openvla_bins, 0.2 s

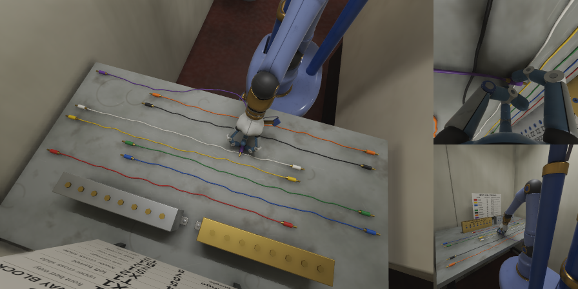R 94 3 718, -15 66 74, -34 67 -66, 29, tips 0 27 100, 18 10 132, -18 10 133. Base. Camera 676, 2 -35 -94

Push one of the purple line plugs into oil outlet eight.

128 129 130 128 128 128 53 128 129 129 128 128 128 128 128 128 128 128 128
